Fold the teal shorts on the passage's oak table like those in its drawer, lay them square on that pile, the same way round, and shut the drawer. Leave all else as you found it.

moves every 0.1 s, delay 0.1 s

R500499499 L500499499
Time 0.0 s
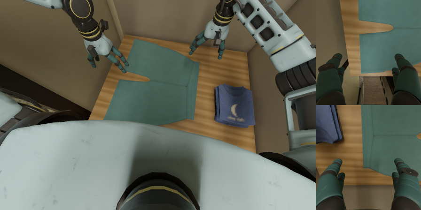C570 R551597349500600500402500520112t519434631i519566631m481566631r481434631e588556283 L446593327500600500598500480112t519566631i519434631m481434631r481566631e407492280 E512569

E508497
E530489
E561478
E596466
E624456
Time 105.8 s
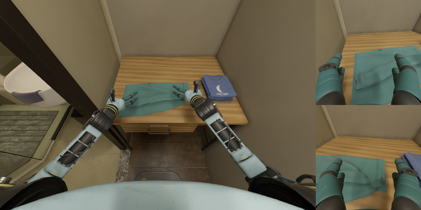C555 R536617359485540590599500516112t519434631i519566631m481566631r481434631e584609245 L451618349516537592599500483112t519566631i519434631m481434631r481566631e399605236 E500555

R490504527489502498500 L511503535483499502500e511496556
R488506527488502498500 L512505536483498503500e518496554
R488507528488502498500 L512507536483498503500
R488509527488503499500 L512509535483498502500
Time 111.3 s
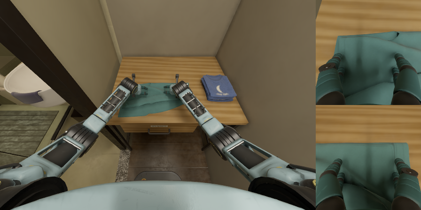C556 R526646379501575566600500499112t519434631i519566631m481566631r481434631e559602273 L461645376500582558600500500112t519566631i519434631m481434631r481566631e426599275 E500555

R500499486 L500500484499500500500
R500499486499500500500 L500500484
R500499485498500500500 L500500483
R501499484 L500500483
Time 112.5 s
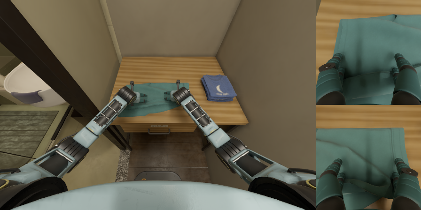C556 R526645365501577563600499499112t519434631i519566631m481566631r481434631e565608264 L461646360500582557600500500112t519566631i519434631m481434631r481566631e418605265 E500555

R501500487499500500500 L500500486
R500500488499500500500 L499500487
R500499490 L500500489
R500499491499500500500 L500500490
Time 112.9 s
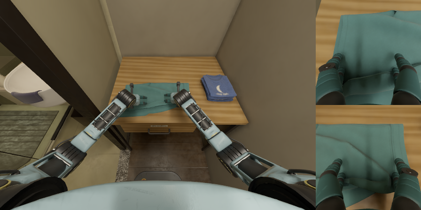C556 R526645361501578562600499499112t519434631i519566631m481566631r481434631e566609262 L461646356500582557600500500112t519566631i519434631m481434631r481566631e416606262 E500555

R500499493 L500499492
R500500494 L500500494
L500500495
R500500497
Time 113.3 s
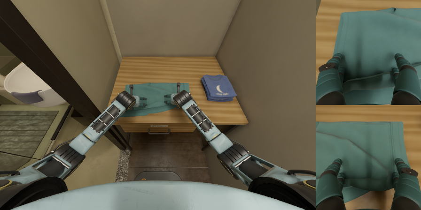C556 R526646359501579562600499499112t519434631i519566631m481566631r481434631e566609261 L461646354500582557600500500112t519566631i519434631m481434631r481566631e416607260 E500555

hold
L500499499
hold
Lr500499501
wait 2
R501499498499500501500 L500499498501500500500
L500499497
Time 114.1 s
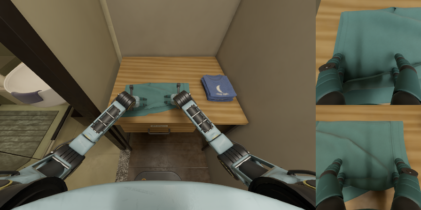C556 R526646359501579562600499499112t519434631i519566631m481566631r481434631e566609260 L461646353500582557600500500112t519566631i519434631m481434631r481566631e416607260 E500555

R500499496 L500500495
R500499495 L500500494
R499500494 L500499492
R500500493 L500499491501500500500
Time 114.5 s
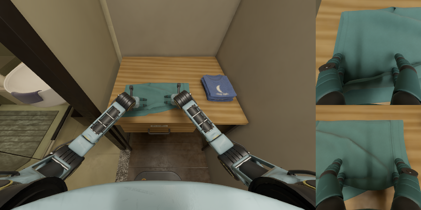C556 R526645358500579561600500499112t519434631i519566631m481566631r481434631e567610260 L461646352500582558600500500112t519566631i519434631m481434631r481566632e415607259 E500555

R499500491 L500499490r500500499
R500500490 L500500489
R500500489e505501495 L500500487
R500500489 L500500486501500500500
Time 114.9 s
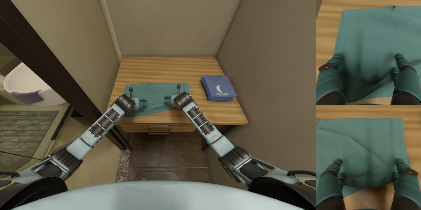C556 R526646355500579561600500499112t519434631i519566631m481566631r481434631e567610258 L461646349500581558600500500112t519566631i519434631m481434631r481566631e414608256 E500555

R500499488 L500499485
R499500487 L500499485
R499499487 L500500484501500500500e492500491
R500500486 L500500483
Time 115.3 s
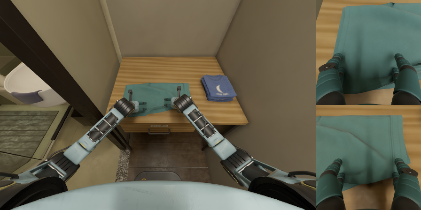C556 R525646352500579561600500499112t519434631i519566631m481566631r481434631e569611255 L461646344500581559600500500112t519566631i519434631m481434631r481566631e412608253 E500555

R500500486 L500500483502500500500
R500500485 L500499483r500500501
R500499485r500499500 L501499482502500500500
R500499484501500500500 L500499482
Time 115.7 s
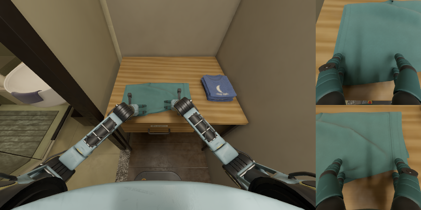C556 R525646347500579561600500499112t519434631i519566631m481566631r481434631e570612252 L461646339500580561600500500112t519566631i519434631m481434631r481566631e409609249 E500555

R500499484 L500500482502500501500
R500500484501500500500 L500500483
R500500484501500500500r500501500 L501500483502500500500
R500500484502500500500e508501489 L500500483502500500500
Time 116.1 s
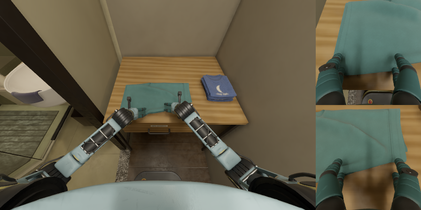C555 R525646342500578562600500500112t519434631i519566631m481566631r481433631e572613248 L461646334500578562600500500112t519566631i519434631m481434631r481566631e407609244 E500555

R500499484 L500499482502500500500
R500499484502500500500 L500500481502500500500
R501498484502500500500 L500499481503500500500e491497488
R502496484502500500500 L500497482503500500500
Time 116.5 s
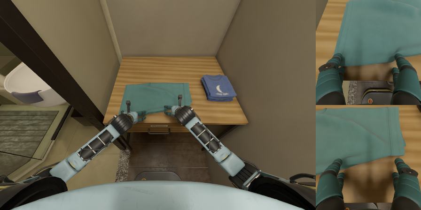C555 R525645337500577564600500499112t519434631i519566631m481566631r481434631e574613244 L461646328500577564600500500112t519566631i519434631m481434631r481566631e405608239 E500555

R503493484502500500500 L499494482504500500500
R505490484502500500500 L498491482504500500500
R507487485503500500500 L498490482504500500500
R508485486503500500500 L498488482504500500500
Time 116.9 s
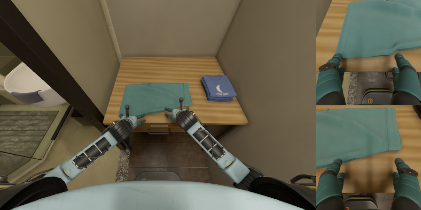C555 R526643332500576566600500500112t519434631i519566631m481566631r481434631e577613239 L460643322500574567600500500112t519566631i519434631m481434631r481566631e402607235 E500555

R508484486503500500500 L498487483504500501500
R508484487 L497487484504500500500
R508484488502501500500 L497487486504500500500
R507485489502501500500e510496494 L497487487504500500500
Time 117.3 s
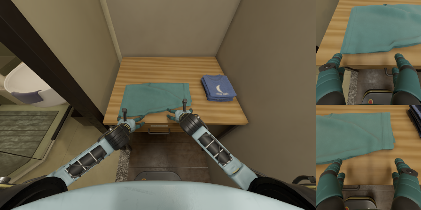C555 R529638328500573568600501500112t519434631i519566631m481566631r481434631e580612235 L459639317500571571600500499112t519566631i519434631m481434631r481566631e399605230 E500555

R506486490503500500500 L498488488504500500500
R506488491 L498490489
R505490493 L499492491502500500500
R504492495501500500500 L499493493502500500500
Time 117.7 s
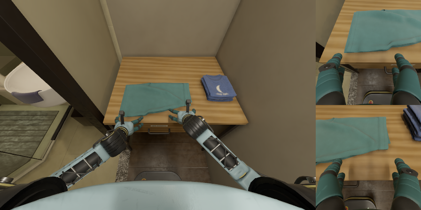C555 R531633325500572570600501500112t519434631i519566631m481566631r481434631e584611234 L458636313501568573600500499112t519566631i519434631m481434631r481566631e397604227 E500555

R503494496 L499495495
R502496497 L499497496
hold
hold
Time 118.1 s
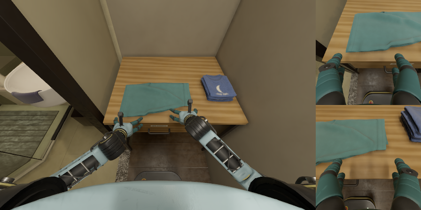C555 R532631324500571570600501500112t519434631i519566631m481566631r481434631e584611233 L458634312501567574600500499112t519566631i519434631m481434631r481566631e396603226 E500555

hold
B499500500
B493498500
B481495500
B467492500
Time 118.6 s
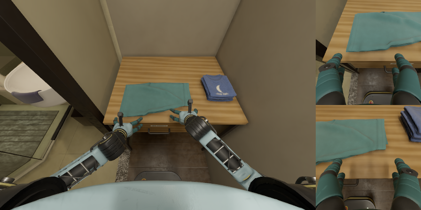C556 R532632323500571570600501500112t519434631i519566631m481566631r481434631e585611230 L458634311501567574600500499112t519566631i519434631m481434631r481566631e397603223 E500555

R502497495501500500500 L502497495501500501500 B454489501
B445487501
B439486501
B438485501
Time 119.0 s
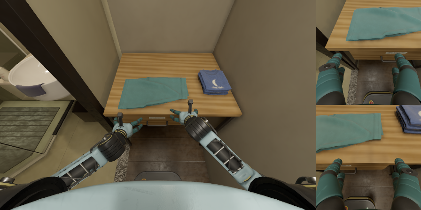C555 R532631323500571570600500500112t519434631i519566631m481566631r481434631e585611229 L458634311500567575600500499112t519566631i519434631m481434631r481566631e397603223 E500555

B440485501
B447487500
B455489500
R499501501 L499501501 B467492500
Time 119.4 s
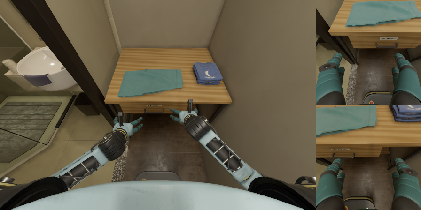C555 R532631325500571571600501500112t519434631i519566631m481566631r481434631e584611232 L458634312500567575600501499112t519566631i519434631m481434631r481566631e396603226 E500555

B481495500
hold
hold
hold
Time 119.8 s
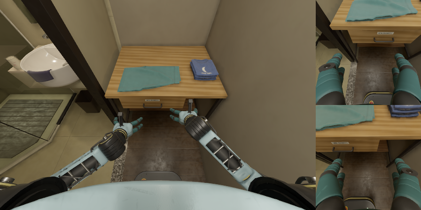C555 R532631325500571571600501500112t519434631i519566631m481566631r481434631e584611234 L458634312500567575600501499112t519566631i519434631m481434631r481566631e396603228 E500555

hold
hold
hold
R500504499e500504500 L500504499e500504500
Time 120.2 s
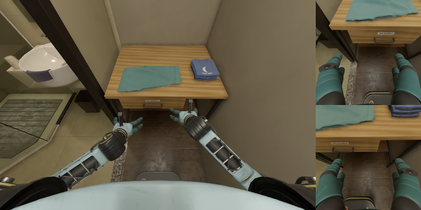C555 R532631324500571570600500500112t519434631i519566631m481566631r481434631e584611233 L458634312500567574600501499112t519566631i519434631m481434631r481566631e396603226 E500555

R500511500e500511500 L500511500e500511500
R500520500e500519500 L500520500e500519500
R500528499e500524498 L500528499e501525499
R500532499e500527498 L500531499e501527499
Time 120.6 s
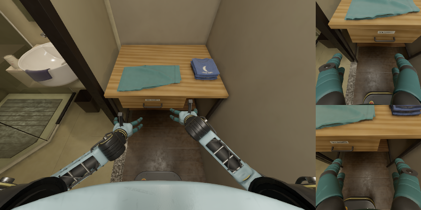C555 R532632324500571570600500500112t519434631i519566631m481566631r481434631e584612233 L458635312500567574600501499112t519566631i519434631m481434631r481566631e396604226 E500555

R500531499e500527498 L500531499e501528499
R500527499e500527500 L500528499e500527500
R500525499e500527500 L500526499e500527500
R500524499e500527500 L500525499e500527501
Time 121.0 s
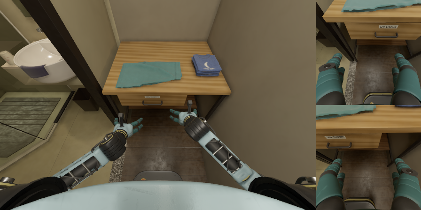C555 R532633324500571570600500500112t519434631i519566631m481566631r481434631e584612232 L458636312500567574600500499112t519566631i519434631m481434631r481566631e396604226 E500555

R500521499e500527502 L500521499e500527501
R500514499e500521502 L500513499e499520502
hold
hold
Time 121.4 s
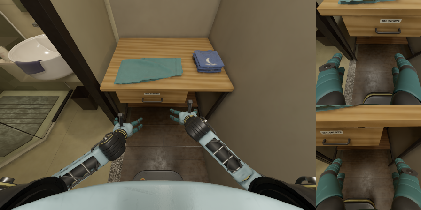C555 R532632324500571570600501500112t519434631i519566631m481566631r481434631e584611233 L458634312500567574600501499112t519566631i519434631m481434631r481566631e396603226 E500555

hold
R501499499t500503500i500496500m500496500r500504500 L501501500t500497500i500504500m500504500r500496500
Rt500512500i500488500m500488500r500512500 L501501500500501501500t500488500i500512500m500512500r500488500
R501497500r500512500 L502501502500502503500
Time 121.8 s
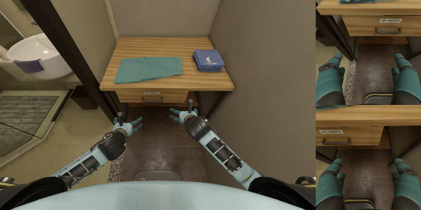C555 R532631324500571570600501500107t519438632i519562632m481562632r481439631e584611233 L458634312500567574600501499107t519562632i519438632m481438632r481562632e396603227 E500555

R500496500t500511500i500489500m500489500r500512500 L503501502501503504500t500490499i500511499m500511499r500490499
R500494501499500500500t500511500i500489500m500490500r500511500 L504501504501504505500t500490499i500511499m500510499r500490499
R500493501t500511500i500489500m500489500r500512500 L505502505501504506500t500489500i500511500m500511500r500490500
R501492501t500510500i500489500m500489500 L506503506501505508500t500488500i500512500m500512500r500489500
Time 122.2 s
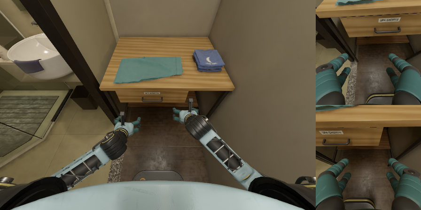C555 R532630324500572570600500500079t519453631i519548632m481549632r481453631e584611234 L459635313499566575600506495079t519547631i519452631m481452631r481549631e397604228 E500555

R501491501499500500500t500504500i500496500m500497500r500504500 L507503507501506509500t500488500i500513500m500512500r500488500
R501489501499500500500t500503500i500496500m500497500r500503500 L508503508501508510500t500488500i500512500m500512500r500489500
R501488501t500503500i500496500m500496500r500505500 L509503510502508510500t500488500i500512500m500512500r500489500
R500488501498500500500t500512499i500482498m500481498r500519498 L510504510502509511500t500489500i500512500m500512500r500488500
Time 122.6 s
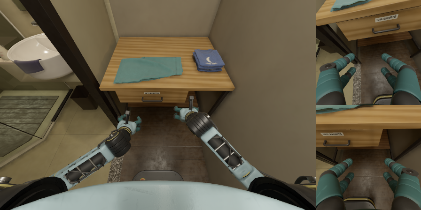C555 R532626325500572569600500500067t519459631i519542631m481543632r481458631e583611236 L462636316498565576598517488051t519533631i519466631m481465631r481536631e399606232 E500555

R501487501t500504500i500494500m500495500r500506500 L510505511502509512500t500495500i500505500m500506500r500489500
R501485502498500500500t500497500i500503500m500502500r500496500 L510505511502510513500t500496500i500505500m500505500r500495500
R501485502i500508500m500508500 L510505512502510514500t500499500i500501500m500501500
R501485502498500500500 L511505513502511514500t500492498i500512497m500512497r500490497
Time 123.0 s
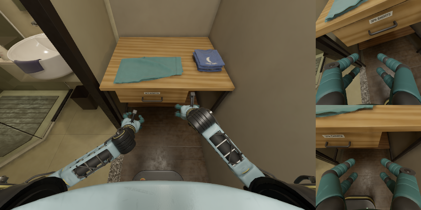C555 R532622326500574567600500500061t519461631i519538631m481539631r481462631e582611239 L465638320497563578592532478037t519526631i519472631m481472631r481528632e402607236 E500555

R501484503e497499514 L512505513502511515500t500499500i500501500m500502500r500498500e507501520
R501484503498500500500e497499515 L512505514502512515500t500492498i500512497m500512497r500487497
R501483503498500500500e496499516 L513506514502512516500t500503501i500497501m500497501r500502501
R501483502498500500500e494499516 L512506514502512516500
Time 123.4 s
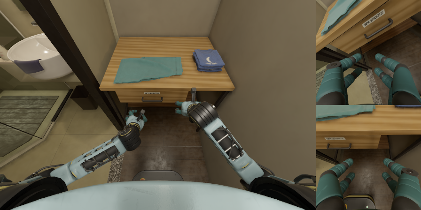C555 R533617327500575566600500500065t519459631i519541631m481541631r481459631e581611243 L469639325496560580582548468024t519520630i519480630m481480630r481519630e405608243 E500555

R501482502498500500500e493499516 L513506514502512516500
R501482502498500500500e493498516 L513506514502512516500
R501483503498500500500 L513506514502512516500
R501483503498501500500 L512505515502512516500
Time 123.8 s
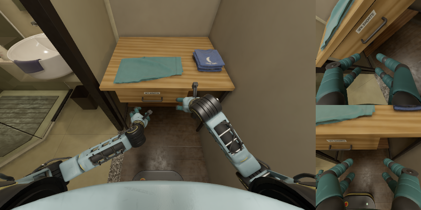C555 R533611328500577564600501500065t519459631i519541631m481541631r481459631e579611248 L473642330496557582566563459034t519525631i519475631m481475631r481524631e408608249 E500555

R501483503498501500500 L512505515502512516500
R501483503498500500500 L512506514501512515500
R501483503498500500500 L512506513501512515500
R501484502498500499500 L512505513501511515500
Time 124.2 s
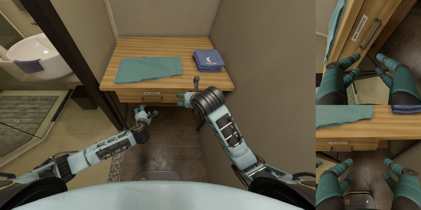C555 R533606329500579562600501499065t519459631i519541631m481541631r481459631e576610253 L477644335497555583547574453034t519525631i519475631m481475631r481525631e412608254 E500555

R501484502498500500500 L511504513502511514500
R501485502498500500500 L511505512502511514500
R501486502498500500500 L510505512502510513500
R501486502 L510505511502510512500
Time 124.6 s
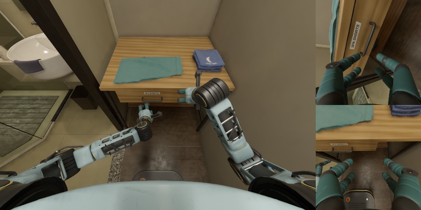C556 R534601330500580560600500499065t519459631i519541631m481541631r481459631e574609258 L481646340498553585528582450034t519525631i519475631m481475631r481525631e415607258 E500555

R501487502 L509504510501509511500
R501488502499500500500 L508503509501508511500
R500489501 L507503508501508510500
R500490501498500500500e500493512 L507502508501507509500e505495511
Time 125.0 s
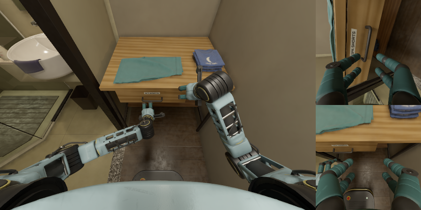C556 R534597331500581559600500499065t519459631i519541631m481541631r481459631e572607262 L484647343499551586513585449034t519525631i519475631m481475631r481525631e417607262 E500555

R500491500e505492512 L506502507501506508500e504495511
R500493501e511489513 L505502505501505506500
R501495500e514489511 L504502504501504505500
R501495500e512490509 L503501502500503504500
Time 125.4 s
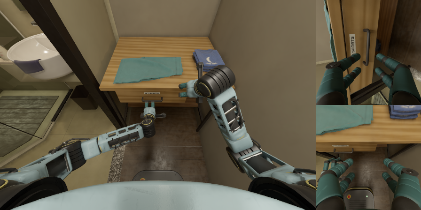C556 R534595331500582558600500499065t519459631i519541631m481541631r481459631e575604265 L486648345501550587502587450034t519525631i519475631m481475631r481525631e418605264 E500555

Re508493505 L502500502
L501499501500501501500
hold
hold
